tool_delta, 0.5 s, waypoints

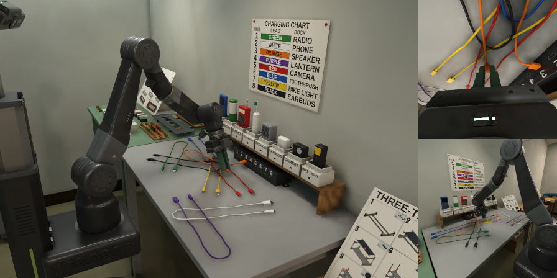R 73 572 1195, 28 93 -25, 66 0 75, 11. Base. Camera 610, 0 36 93, 100 -1 0

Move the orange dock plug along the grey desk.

R549428455520490544489 B500500500
